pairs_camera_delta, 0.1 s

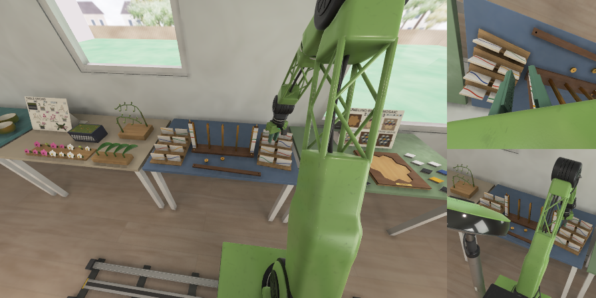R 294 -46 903, 0 72 70, -91 29 -30, 28. Base. Camera 1588, 0 -72 -70

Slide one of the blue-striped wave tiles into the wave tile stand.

position x=+35 y=+17 z=+20 rotation rx=+0.0 ry=-6.8 rz=-6.6
